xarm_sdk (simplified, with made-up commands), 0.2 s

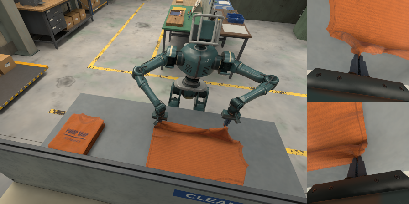R 424 -225 881, -27 1 -96, -1 -100 0, 4. L 431 250 971, 0 -1 -100, -2 -100 1, 3. Base. Camera 1263 -160 1906, -71 -10 -70, -17 98 3
right.set_servo_cartesian([423.7, -225.1, 880.7, -179.8, 15.5, -0.4])
right.set_gripper_position(28)
left.set_servo_cartesian([431.0, 250.1, 970.6, 179.7, 0.2, -1.2])
left.set_gripper_position(24)
base.move(0.0, 0.0, 0.0)

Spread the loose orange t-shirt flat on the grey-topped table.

right.set_servo_cartesian([411.3, -226.1, 885.8, -179.8, 13.5, -0.4])
right.set_gripper_position(0)
left.set_servo_cartesian([408.0, 251.1, 980.6, 179.7, 0.5, -1.2])
left.set_gripper_position(0)
base.move(-0.2, 0.1, 0.0)
